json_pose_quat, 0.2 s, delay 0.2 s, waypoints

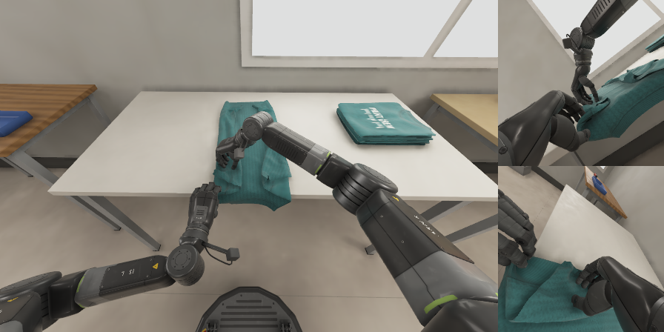R 567 77 821, 0 0 -100, 35 94 0, 20, tips 15 29 124, 21 65 125, 4 65 126, -13 65 122, -27 67 109. L 434 106 816, 74 -7 -67, -67 7 -74, 23, tips 15 -29 124, 21 -67 125, 4 -65 125, -12 -64 122, -28 -66 109. Base. Head 0 42. Camera 129 1 1309, 67 0 -75, 0 -100 0
{"right": {"position": [0.567, 0.077, 0.821], "rotation": [0.001, -0.178, -0.984, 0.000], "gripper": 0.020, "thumb": [0.015, 0.029, 0.124], "index": [0.021, 0.065, 0.125], "middle": [0.004, 0.065, 0.126], "ring": [-0.013, 0.065, 0.122], "little": [-0.027, 0.067, 0.109]}, "left": {"position": [0.434, 0.106, 0.816], "rotation": [0.272, -0.615, 0.677, -0.298], "gripper": 0.023, "thumb": [0.015, -0.029, 0.124], "index": [0.021, -0.067, 0.125], "middle": [0.004, -0.065, 0.125], "ring": [-0.012, -0.064, 0.122], "little": [-0.028, -0.066, 0.109]}, "base": [0.000, 0.000, 0.000], "head": [-0.002, 0.734]}

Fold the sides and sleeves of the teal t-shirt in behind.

{"right": {"position": [0.567, 0.076, 0.819], "rotation": [0.000, -0.184, -0.983, 0.001], "gripper": 0.021, "thumb": [0.014, 0.029, 0.124], "middle": [0.003, 0.065, 0.126], "little": [-0.028, 0.067, 0.109]}, "left": {"position": [0.430, 0.106, 0.817], "rotation": [0.272, -0.616, 0.677, -0.297], "gripper": 0.012, "thumb": [0.016, -0.037, 0.122], "index": [0.021, -0.062, 0.124], "middle": [0.004, -0.063, 0.124], "ring": [-0.013, -0.060, 0.121], "little": [-0.027, -0.062, 0.109]}, "base": [0.000, 0.000, 0.001]}
